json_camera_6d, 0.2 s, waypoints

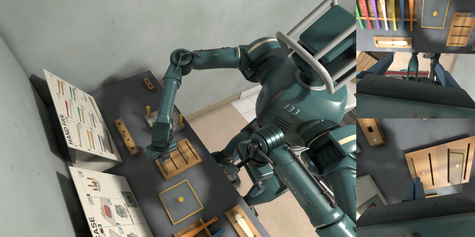R -69 170 1013, -5 59 81, 87 -38 33, 2. L 203 173 748, -4 59 81, -32 -77 55, 110. Base. Camera 1768, 4 -59 -81
{"right": {"position": [-0.069, 0.170, 1.013], "rotation": [-0.496, -0.715, 0.493, 0.867, -0.377, 0.326], "gripper": 0.002}, "left": {"position": [0.203, 0.173, 0.748], "rotation": [-0.947, 0.236, -0.218, -0.318, -0.773, 0.549], "gripper": 0.110}, "base": [0.000, 0.000, 0.000]}

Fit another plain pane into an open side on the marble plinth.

{"right": {"position": [-0.068, 0.162, 1.002], "rotation": [-0.496, -0.715, 0.493, 0.867, -0.377, 0.326], "gripper": 0.000}, "left": {"position": [0.203, 0.173, 0.748], "rotation": [-0.947, 0.235, -0.218, -0.318, -0.773, 0.549], "gripper": 0.110}, "base": [0.000, 0.000, 0.000]}
